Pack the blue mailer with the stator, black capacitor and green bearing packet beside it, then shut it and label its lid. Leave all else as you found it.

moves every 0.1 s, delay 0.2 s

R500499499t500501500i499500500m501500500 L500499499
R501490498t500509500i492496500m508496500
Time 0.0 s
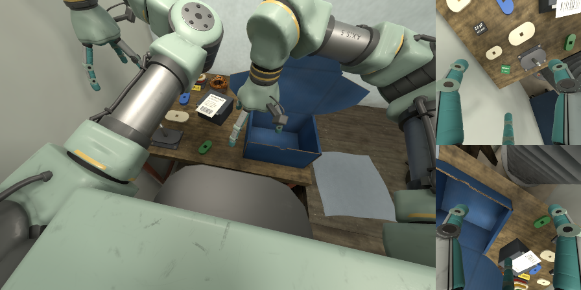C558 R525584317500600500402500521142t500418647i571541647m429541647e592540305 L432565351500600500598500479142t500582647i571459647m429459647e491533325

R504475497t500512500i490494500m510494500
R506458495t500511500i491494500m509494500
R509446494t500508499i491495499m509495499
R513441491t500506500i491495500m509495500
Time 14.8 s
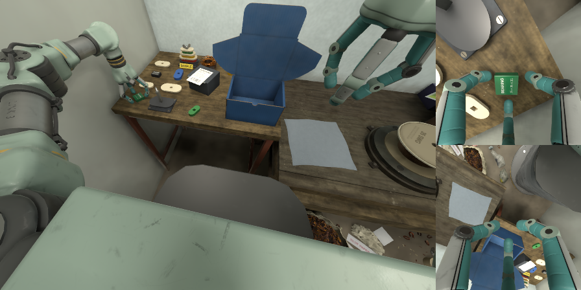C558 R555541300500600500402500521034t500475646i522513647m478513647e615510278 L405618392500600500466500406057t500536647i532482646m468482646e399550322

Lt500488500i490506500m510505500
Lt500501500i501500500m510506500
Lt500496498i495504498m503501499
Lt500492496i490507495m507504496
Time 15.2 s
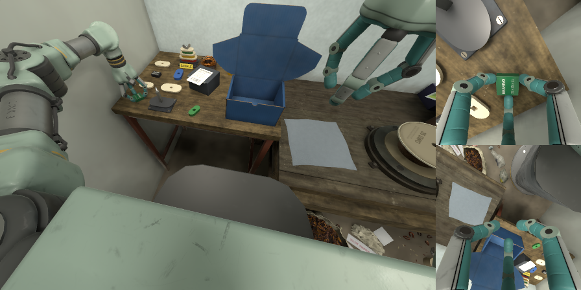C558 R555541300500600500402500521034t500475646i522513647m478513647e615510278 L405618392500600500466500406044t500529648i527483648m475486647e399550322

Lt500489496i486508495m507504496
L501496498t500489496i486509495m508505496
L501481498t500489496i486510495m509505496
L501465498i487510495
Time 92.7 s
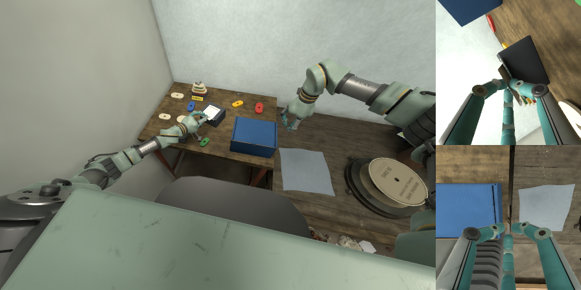C558 R582628352500600500574500432017t500483647i514508647m486508646e616557291 L484651389562526574486597478004t500510648i506496648m490494647e404615292

L498459495m505504500
L500451494500501500500t500494497i494505496m504503497
L509451494500507501500t500489495i489507493m508505494
L524456493500514501500t500485492i484510489m513508490
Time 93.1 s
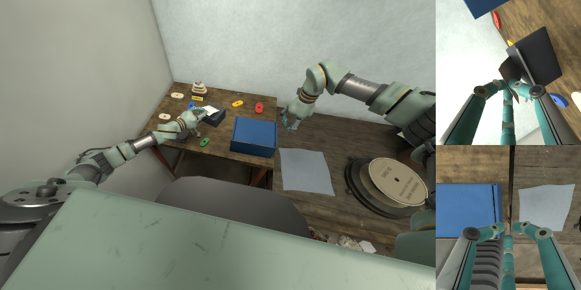C558 R582628352500600500574500432017t500483647i514508647m486508647e616557291 L483639388562526574486597478001t500509648i506496648m493495648e397607295

L538468493499522501500i484511489
L547481491499527502500i485511490m513509491
L550491489499529502500
L551496484499530502500
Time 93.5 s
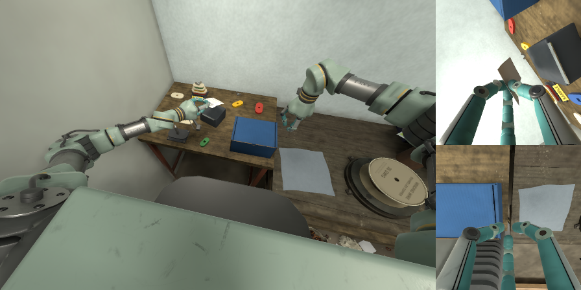C558 R582628352500600500574500432017t500483647i514508647m486508647e616557291 L491626386571526565483596480000t500507647i505495647m493495647e395595304

L549497479499530502500
L547497476499531503500
L547498474499531503500e550474533
L548499474499531503500
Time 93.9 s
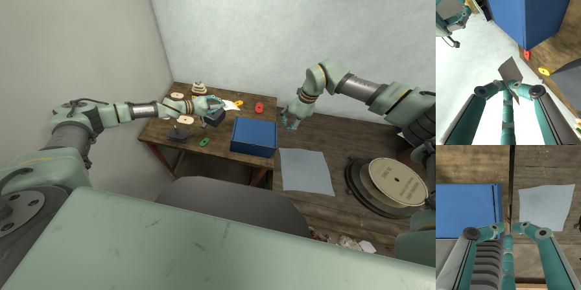C558 R582628352500600500574500432017t500483647i514508647m486508647e616557290 L509624380589528535475596487000t500507647i505496647m493495647e404579320

L548499473499531503500
L548499474499531503500
L545498475499528502500
L539498478499524502500
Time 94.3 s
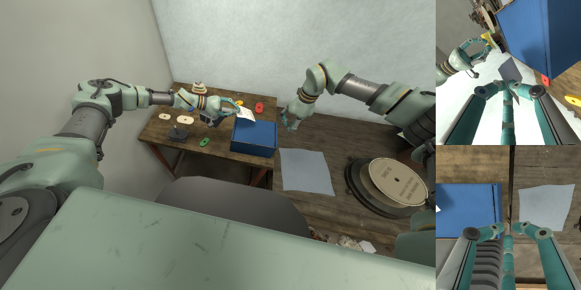C558 R582628352500600500574500432017t500483647i514508647m486508647e616557290 L528624369595532495468595499000t500507647i505496647m493495647e428570332

L527497484500516501500
L514498490500509501500
hold
hold
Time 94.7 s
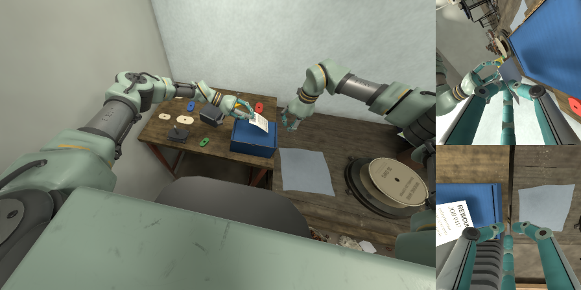C558 R581628352499600500574500432017t500483647i514508647m486508647e615557290 L541624362589534469466594507000t500507647i505496647m493495647e445570334

hold
hold
hold
hold
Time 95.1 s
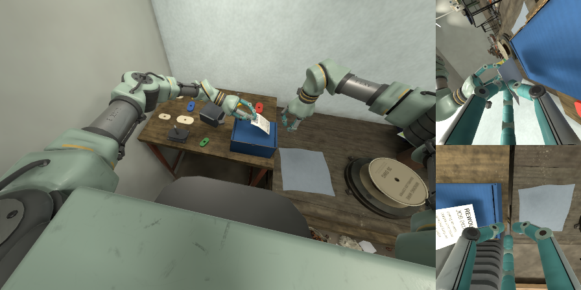C558 R582628352499600500574500432017t500483647i514508647m486508647e616557290 L541624361588534468466594508000t500507647i505496647m493495647e446570335

R498498499 L498498498
hold
hold
L499498498
hold
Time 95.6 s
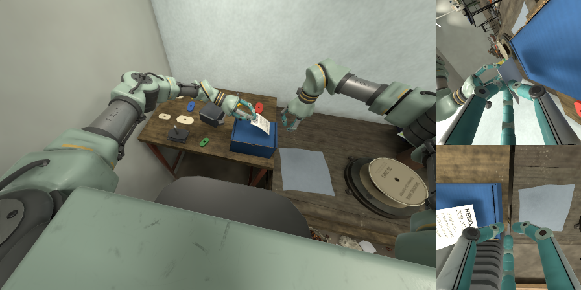C558 R581628352499600500574500432017t500483647i514508647m486508647e615557290 L541624361588534468466594507000t500507647i505496647m493495647e445570335

hold
L498509498500500501500
L497519498501500503500
L497528497501500506500
L498526498502500508500
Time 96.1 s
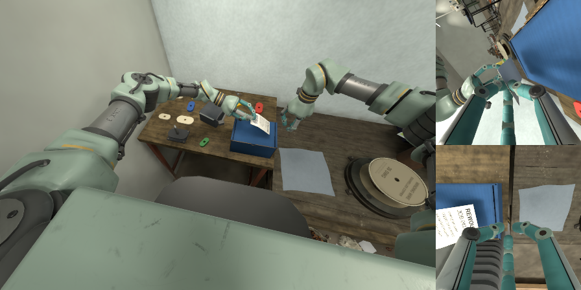C558 R581628352499600500574500432017t500483647i514508647m486508647e615557290 L541627361588536468465593508000t500507647i505496647m493495647e446572334

L498520498502500510500
R497499499 L498511498503500512500
R485502502 L499504498504500514500
R469505505 L499501498504500515500
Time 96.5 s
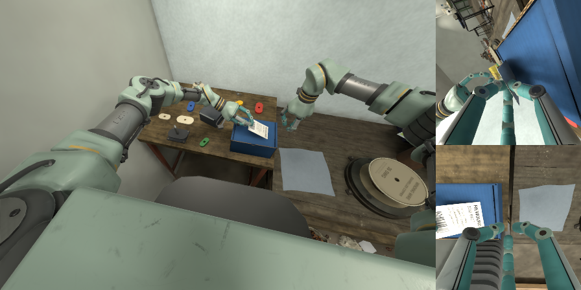C558 R581628352499600500574500432017t500483647i514508647m486508647e615557290 L540635361584544468456590509000t500507647i505496647m493495647e449573334

R456507507 L499501498503500515500
R450508508 L499502499503500514500
R454512508e467515520 L500502498503500514500
R462516506e470518516 L500501498503500514500e519484501
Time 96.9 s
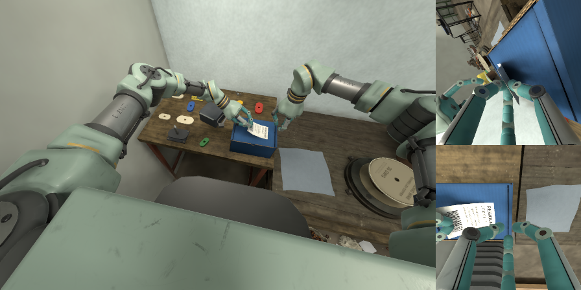C558 R571630354499600500574500432017t500483647i514508647m486508647e610559295 L540637361575560471441580513000t500507647i505496647m493495647e451565336

R475520503 L500500498503500514500e518487500
R487522501 L500500498503500512500
R495521500 L499500498502500508500e510498499
R498519499
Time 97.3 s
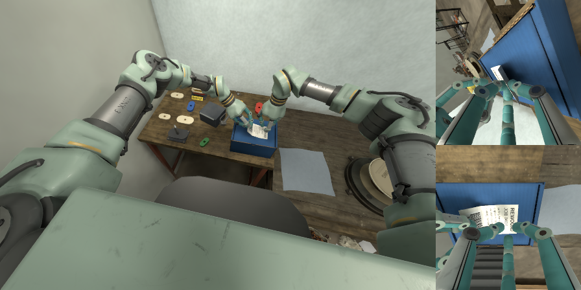C558 R558636357500600499574500432017t500483647i514508647m486508647e600564300 L540638361563573473429568516000t500507647i505496647m493495647e457558336

R498515499
R499513498
R500507498
hold
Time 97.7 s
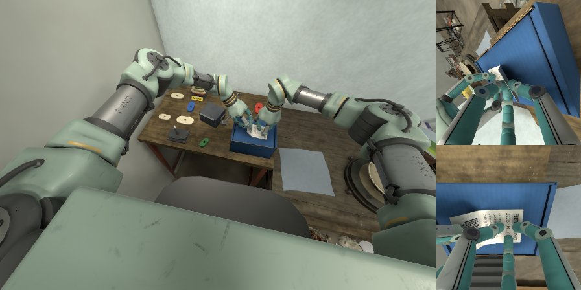C558 R557644357499600500574500432016t500485646i514508647m486508647e598569301 L539639361560576474425564516000t500507647i504496647m493495647e459557336

Rt500498501 L499498499
hold
Rt500497501
hold
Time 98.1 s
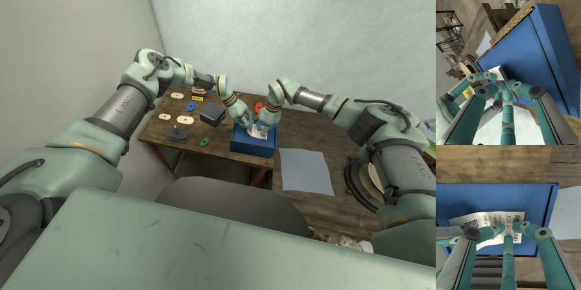C558 R557644357499600500574501432016t500485646i514508646m486508647e598570301 L540639361560576474425564517000t500507647i504496647m493495647e459557336

hold
R500505498t500497502i501501501
R500506498t500496502
Ri502501501
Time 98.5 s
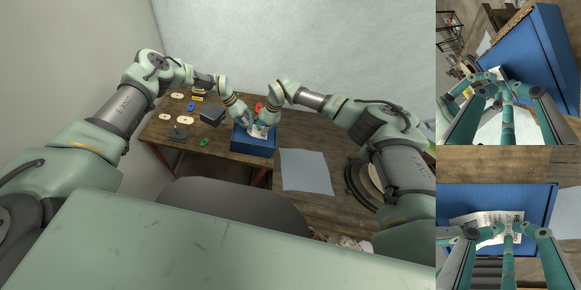C558 R557644357499600500574501432016t500484646i514508646m486508647e598570301 L540639361560576474425564517000t500507647i504496647m493495647e459557336

hold
hold
Rt500495503 Lt500493497i493505496m507504496
Rt500494503 Lt500499500i499500500m501500500
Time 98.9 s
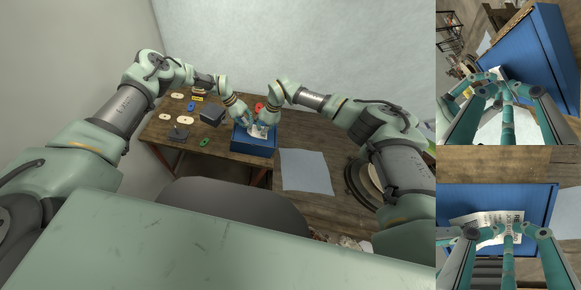C558 R557644358499600501574501432016t500485646i514508646m486508647e598570301 L540639361560576474425564517000t500507647i504496647m493495647e459557336

Lt500502500i501499500m499499500
Lt500503500i502499500m498499500
Rt500493503i503501501 Lt500504499i503498499m497498499
Lt500507499i508496499m494497499
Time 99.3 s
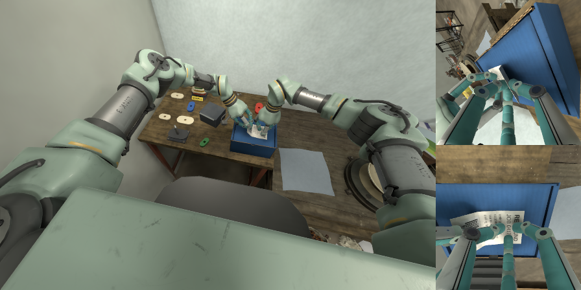C558 R557644358499600500574501432016t500485646i514508646m486508647e598570301 L540639361560576474425564517003t500510648i506495648m491494647e459557336

Ri503501502 Lt500509498i509495499m493496499
Rt500492504 Lt500508498i508497500m494497500
Rt500491504 Lt500506498
hold
